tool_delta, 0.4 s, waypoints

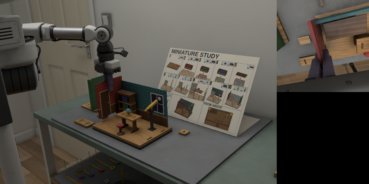R -146 383 1175, 0 100 0, 71 0 -70, 3. Base. Camera 543, -2 33 94, 100 7 0

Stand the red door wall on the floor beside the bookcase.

R499502506501500500497 B500500500
